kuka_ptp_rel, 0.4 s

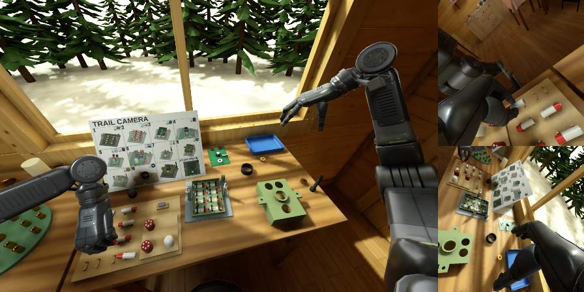R joints 66 55 -16 83 92 -109 -38, 460 -390 288, 0 0 -100, 50 87 0, 96, tips 15 -12 123, 21 106 124, 4 106 125, -13 107 122, -28 104 102. L joints 79 55 -86 109 111 -107 -122, 308 259 77, 0 0 -100, 100 -1 0, 0, tips 15 -37 124, 16 -59 126, 6 -45 65, -10 -41 58, -22 -41 52. Torso joints 292. Base. Camera 96 -19 564, 74 -17 -65, -22 -98 1

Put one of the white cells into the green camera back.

R: PTP_REL {A1 -0.03, A2 0.06, A3 0.06, A4 0.13, A5 0.07, A6 -0.01, A7 0.09}
L: PTP_REL {A1 7.25, A2 -18.39, A3 -4.31, A4 -10.74, A5 6.19, A6 2.99, A7 5.23}
L: GRIP(0.0)
L: SET_ring({ring_x -1.0, ring_y -0.7, ring_z -0.7})
L: SET_little({little_x -0.3, little_y -1.0, little_z -0.8})
